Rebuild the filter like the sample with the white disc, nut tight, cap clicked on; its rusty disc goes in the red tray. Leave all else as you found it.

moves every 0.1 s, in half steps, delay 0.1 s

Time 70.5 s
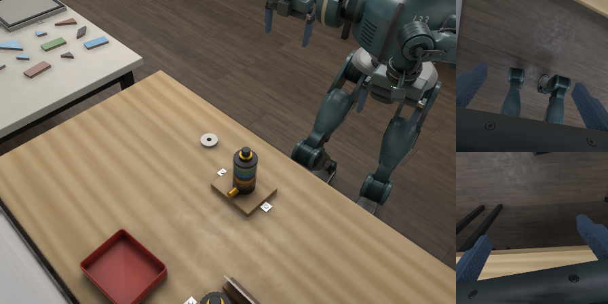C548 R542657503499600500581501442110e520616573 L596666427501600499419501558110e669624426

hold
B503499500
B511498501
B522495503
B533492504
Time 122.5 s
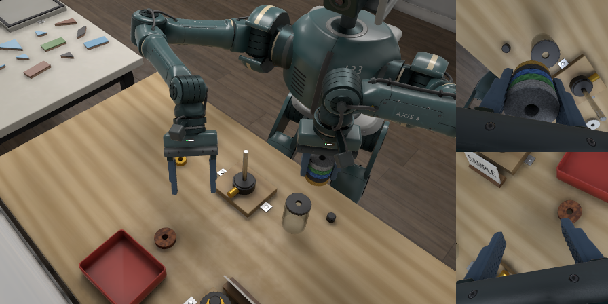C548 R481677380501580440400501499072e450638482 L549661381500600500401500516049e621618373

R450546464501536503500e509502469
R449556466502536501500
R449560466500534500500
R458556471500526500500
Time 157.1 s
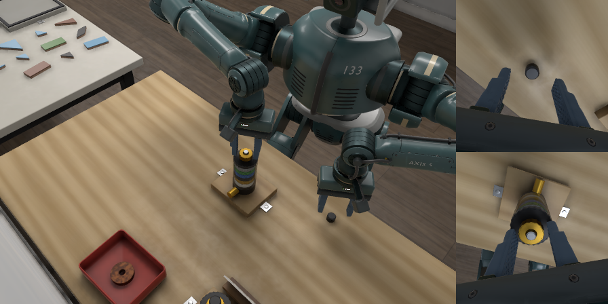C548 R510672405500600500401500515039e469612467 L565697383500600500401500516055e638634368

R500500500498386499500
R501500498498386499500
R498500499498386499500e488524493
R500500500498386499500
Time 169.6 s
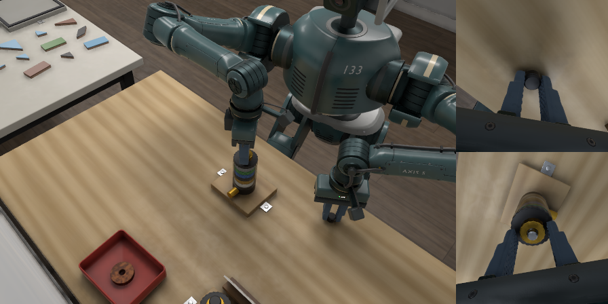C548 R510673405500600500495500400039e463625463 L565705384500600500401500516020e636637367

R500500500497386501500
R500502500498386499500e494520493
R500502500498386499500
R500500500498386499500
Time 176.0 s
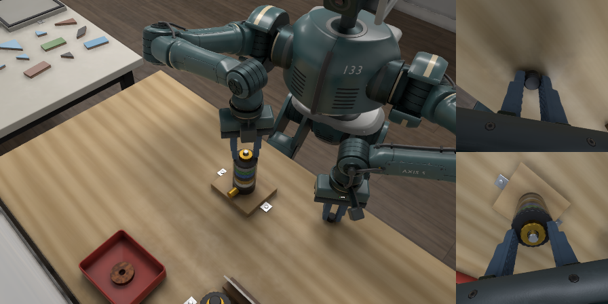C548 R510673405500600500599500510036e461635459 L565705384500600500401500516020e636637367

hold
hold
hold
R498500499500542500500
R498500499502584501500e501480509
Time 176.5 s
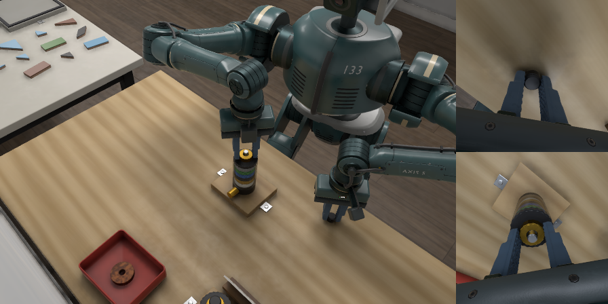C548 R511673405500600500600500510030e461635459 L565705384500600500401500516020e636637367

R498500499502604501500
R498500499502608501500
R498500499502610501500
R498500499504610502500e505476509
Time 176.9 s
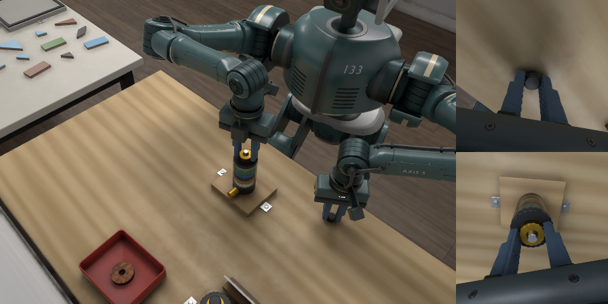C548 R511673405501600500584499446030e462631461 L565705384500600500401500516020e636637367

R497500501504610502500
R497500501504610502500
R497500501502610501500
R497500501502608501500e506474511
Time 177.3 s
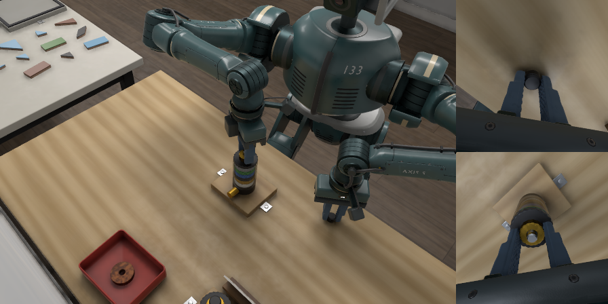C548 R510673405501600500520500402030e463627462 L565705384500600500401500516020e636637367

R499500502504608502500
R499500502504610502500
R499500502504610500500e511472509
R499500502504608500500
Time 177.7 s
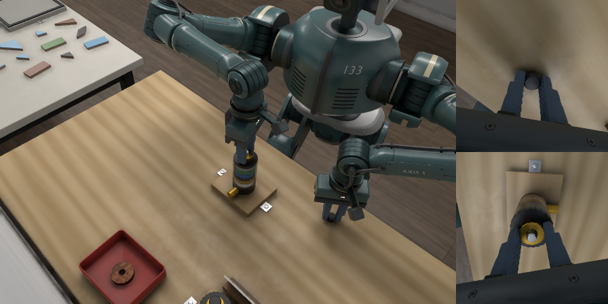C548 R510673405500600499444499417030e464622464 L565705384500600500401500516020e636637367

R499500502504608500500
R499500502504608500500
R499500502504608500500
R499500502503608499500e516470509
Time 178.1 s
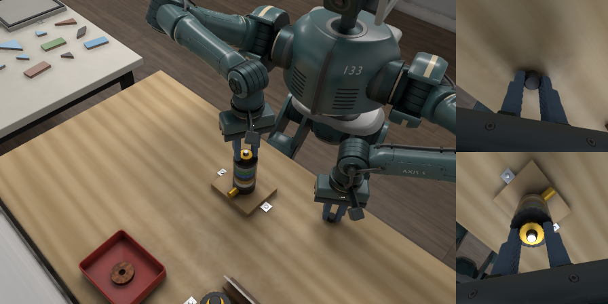C548 R510673405500600499402500481030e466616466 L565705384500600500401500516020e636637367

R499500502503606499500
R499500502503600499500
R499500502503578499500
R499500502503554499500
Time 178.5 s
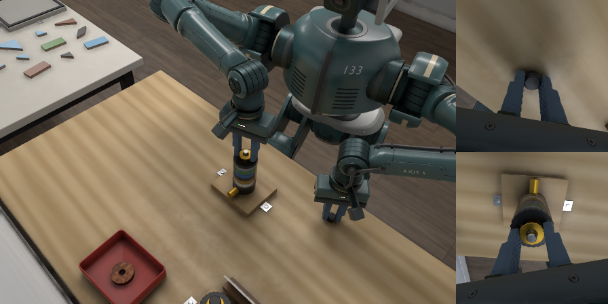C548 R510673405500600499416501554030e469611468 L565705384500600500401500516020e636637367

R497500501502536501500
R497500501502526501500
R497500501502524501500
R497500501502522501500e510488502
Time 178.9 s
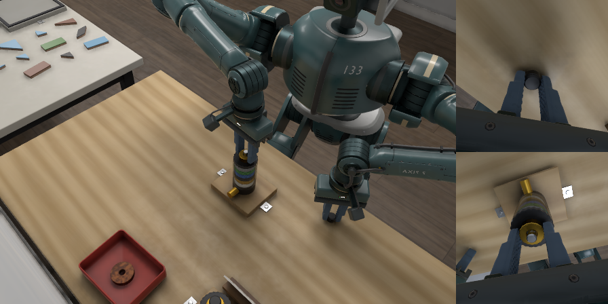C548 R510673405500600499436501577030e471609468 L565705384500600500401500516020e636637367

R497500501502522501500
R497500501502522501500
R497500501502524501500
R497500501502524501500
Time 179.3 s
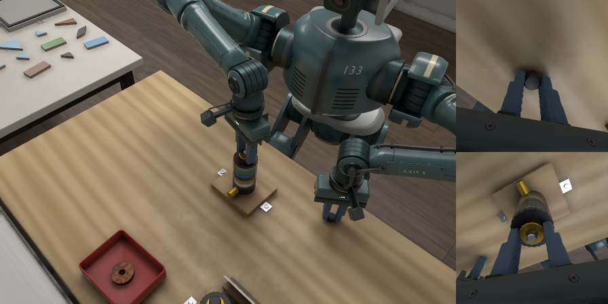C548 R510673405500600499450501587030e472607469 L565705384500600500401500516020e636637367

R497500501502522501500
R497500501502522501500
R497500501502522501500
R499500502502522501500
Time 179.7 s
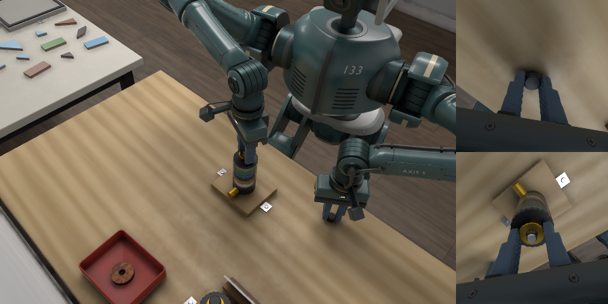C548 R510673405501600499466501594030e473605469 L565705384500600500401500516020e636637367

R497500501504522502500
R497500501504524502500
R499500502502524501500
R499500502502524501500
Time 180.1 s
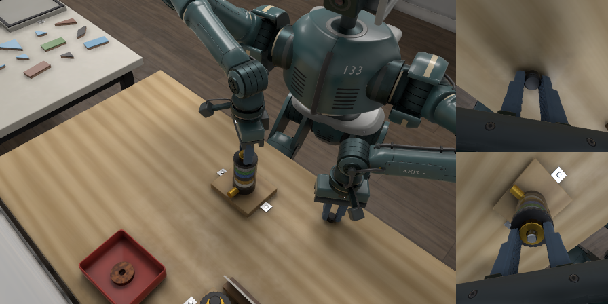C548 R510673405500600499482501598030e474604469 L565705384500600500401500516020e636637367

R499500502502524501500
R499500502502524501500
R500500500500496500500 L500500500
hold
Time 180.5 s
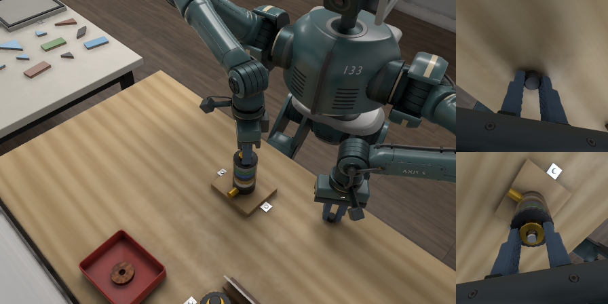C548 R510673405500600499496501600030e476603470 L565705384500600500401500516020e636637367

hold
hold
hold
R500500500500496500510
R500500500500496500509
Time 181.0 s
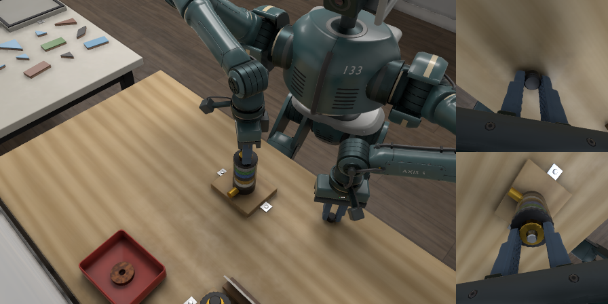C548 R510673405500600499493501600029e475603470 L565705384500600500401500516020e636637367

R500500500500498500500
hold
R500496500 L500494500
R500474500 L500468500
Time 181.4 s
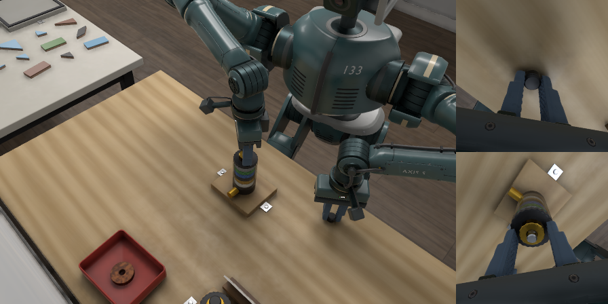C548 R510673405500600500491500600038e475603469 L565705384500600500401500516020e636637367

R497454503500500500521 L497438501
R482446516 L490412504
R463450530 L476402511
R441466549 L453406519e452448510
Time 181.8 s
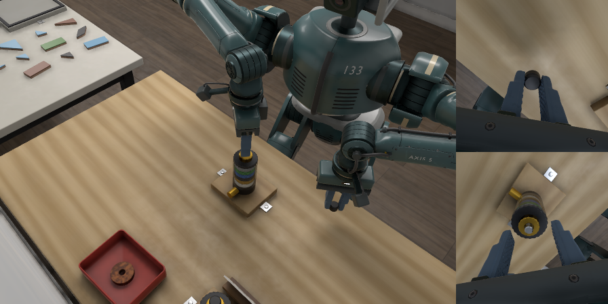C548 R508664407500600499491501600054e475602473 L563691384500600500401500515020e637632369

R426484562 L435418527e430446512
R419492568 L421430532e418452514
R419490570499500502500 L414438535e411460517
R419490570 L412442535e408464522
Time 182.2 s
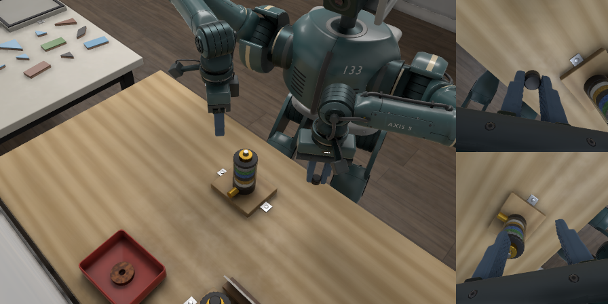C548 R493660420501600499491501600059e467604488 L549674390500600500401500515020e624622371

R419490568e463544578 L411446536e410468529
R418490567e464554571 L408454538502500501500e408474533
R423490565 L404466538
R438492554 L404480538
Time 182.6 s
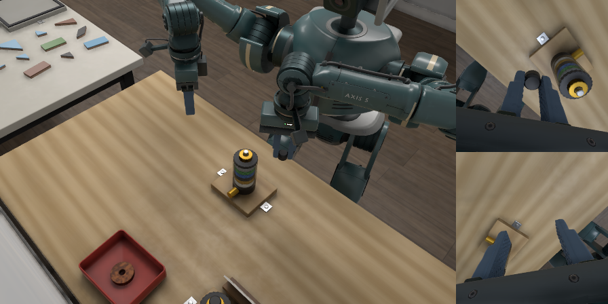C548 R476658435501600499491501600059e458613505 L530663397500600500401500515020e604615377

R456496538 L414498535
R477498519 L438522524
L464538513
L485534505
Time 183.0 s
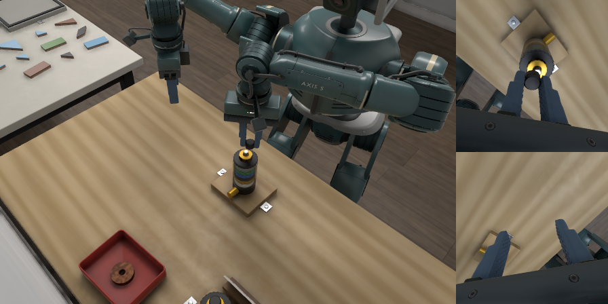C548 R468657442501600499491501600059e456620514 L514664404500600500401500515020e586615384

L497524501
L500516500
L501514498e503500499
L501510498
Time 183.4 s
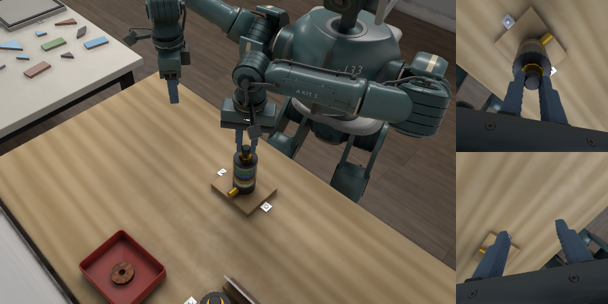C548 R468657442500600499491501600059e456619514 L513669404500600500401500515020e584618384

hold
L501500498
hold
L501502498
L501508498
L501516498
